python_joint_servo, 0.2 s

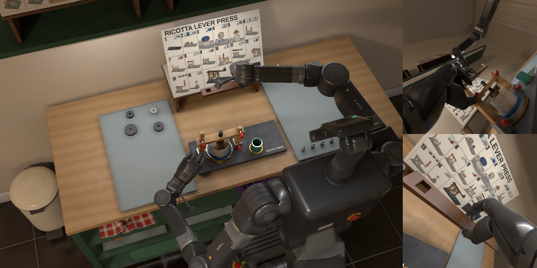R joints 95 -2 -94 66 57 -88 66, 574 42 274, -1 -26 -97, 100 -4 0, 27, tips 16 25 124, 25 67 125, 7 67 125, -10 43 56, -22 42 51. L joints -18 35 14 97 144 -67 -122, 360 282 167, 67 -65 -36, 2 50 -87, 16, tips 15 -25 124, 15 -69 126, 7 -44 74, -10 -40 66, -22 -39 59. Torso joints 367. Base. Camera -403 583 1708, 48 -19 -86, -35 -94 1
right.servo_j([1.661, -0.036, -1.644, 1.149, 0.991, -1.532, 1.158])
right.gripper.move(0.027)
right.move_thumb(0.016, 0.025, 0.124)
right.move_index(0.025, 0.067, 0.125)
right.move_middle(0.007, 0.067, 0.125)
right.move_ring(-0.010, 0.043, 0.056)
right.move_little(-0.022, 0.042, 0.051)
left.servo_j([-0.313, 0.609, 0.252, 1.690, 2.513, -1.175, -2.121])
left.gripper.move(0.016)
left.move_thumb(0.015, -0.025, 0.124)
left.move_index(0.015, -0.069, 0.126)
left.move_middle(0.007, -0.044, 0.074)
left.move_ring(-0.010, -0.040, 0.066)
left.move_little(-0.022, -0.039, 0.059)
torso.move(0.367)
base.move(0.000, 0.000, 0.000)

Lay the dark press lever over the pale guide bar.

right.servo_j([1.665, -0.039, -1.643, 1.160, 0.990, -1.542, 1.168])
right.gripper.move(0.012)
right.move_thumb(0.021, 0.065, 0.106)
right.move_index(0.021, 0.046, 0.117)
right.move_middle(0.005, 0.047, 0.116)
left.servo_j([-0.322, 0.608, 0.261, 1.691, 2.518, -1.183, -2.125])
left.gripper.move(0.015)
left.move_index(0.015, -0.069, 0.125)
left.move_middle(0.006, -0.043, 0.074)
left.move_ring(-0.010, -0.041, 0.065)
left.move_little(-0.021, -0.039, 0.059)
base.move(-0.011, 0.006, 0.000)
